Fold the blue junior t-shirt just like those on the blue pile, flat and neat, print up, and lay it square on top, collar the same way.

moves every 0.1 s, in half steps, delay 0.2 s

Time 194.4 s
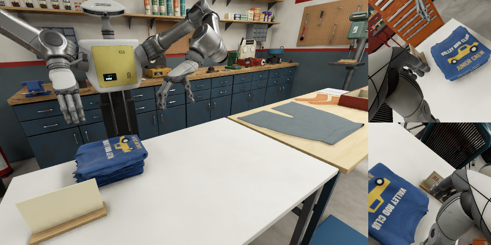C524 R407554395493599512550514415104t509490633i525612635m506613636r489614631e319454411 L494550401500600499588500548104t509510633i525387635m507388635r489387631e524470491

R498498502
hold
L501498504
L503498504
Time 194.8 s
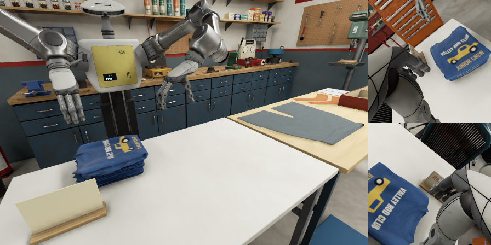C524 R406554394493599513550514415104t509490633i525612635m506613636r489614631e320453411 L494550401500600500588500548104t509510633i525387635m507388635r489387631e524470491

hold
hold
hold
B495500500
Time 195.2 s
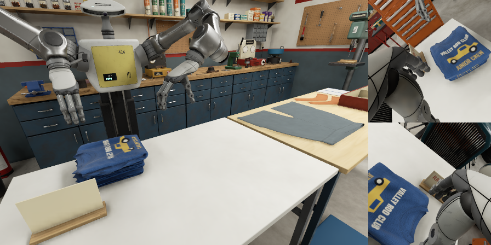C524 R406554394493599513550514415104t509490633i525612635m506613636r489614631e320453411 L494550401500600500588500548104t509510633i525387635m507388635r489387631e525470491

B483500500
B469500500
B461500500
B464500500
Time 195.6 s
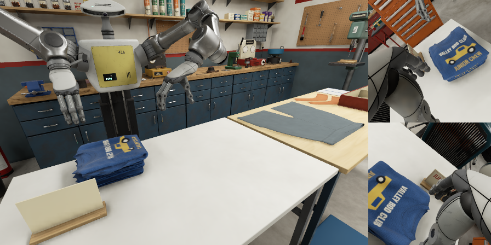C524 R405555397493599513550515415104t509490633i525612635m506613636r489614631e318453414 L493551404500600501588500548104t509510633i525387635m507388635r489387631e523470494

B476500499
hold
hold
hold
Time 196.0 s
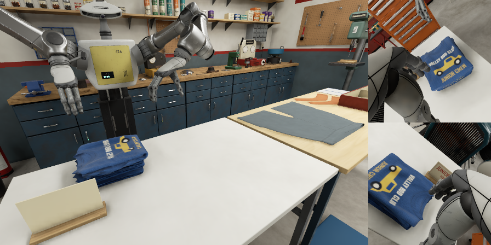C524 R396552412494599512550513414104t509490633i525612635m506613636r489614631e311453426 L484548418501600499588500547104t509510633i525387635m507388635r489387631e516470506

hold
hold
hold
hold
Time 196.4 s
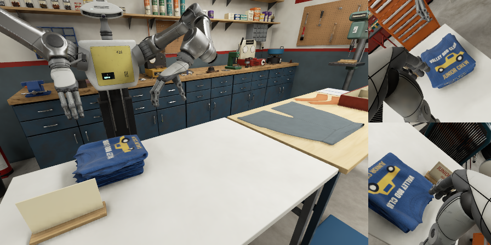C524 R398554408493599513550515415104t509490633i525612635m506613636r489614631e311454426 L486550415500600501588500547104t509510633i525387635m507388635r489387631e516471505

hold
hold
hold
R501502504498498498500t501506501i500495501m500497500r500496500e508500497
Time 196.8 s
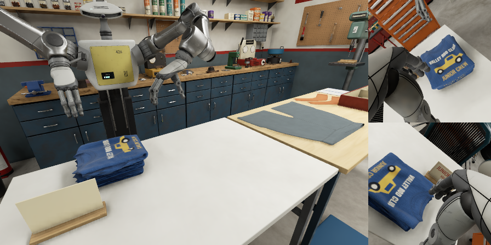C524 R397554409493599513550514415104t509490633i525612635m506613636r489614631e311454426 L485550416500600500588500547104t509510633i525387635m507388635r489387631e516470506

R503510504495496497500t501507501i500493501m500493500r500493500e513500494
R506522499491492495500t501506500i500494500m500490499r500490500e514510486
R510532497489488494500t501504500i500496500m500496500r500495500e506530475
R509542495486486490500t501504500i500497500m500496500r500496500e493560465
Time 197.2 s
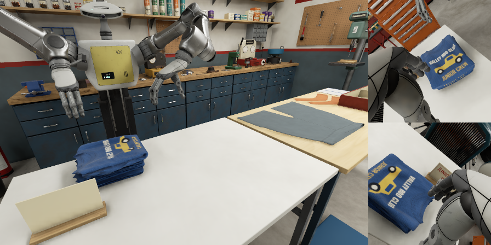C524 R398555409494599510552511415095t510496634i525606636m506608636r489608631e312453426 L485549416500600500588500547104t509510633i525387635m507388635r489387631e516470506

R509546495484486488500t500504500m500499500e482580460
R508546497484488486500t500510501i500495501m500496500e478590463
R506546497484490484500t500501500i500501500m501500500e477590469
R504546499484492484500t500498500i500500499m500499500e484582474
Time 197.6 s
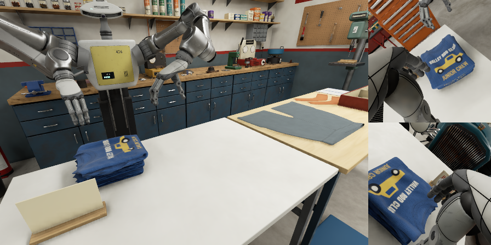C524 R401564407499600500560501420087t510500634i525603636m506603635r489603631e311464419 L486550416500600500588500547104t509510633i525387635m507388635r489387631e516470506

R500546500484496486500i500501499
R498544502482498487500
R497544505482500485500e489580483
R497542505484500484500e484586488
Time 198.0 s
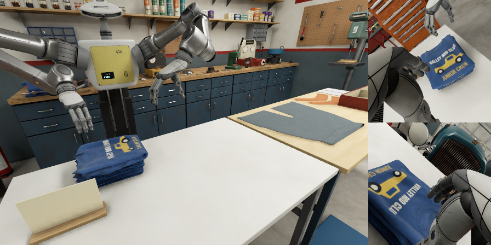C524 R402574406510599488564485425084t511501634i525601635m507602635r489603631e307481414 L485549416500600500588500547104t509510633i525387635m507388635r489387631e516470506

R494542503484500484500e491578491
R496540503488500488500
R500538502493500493500
R502530500495500497500
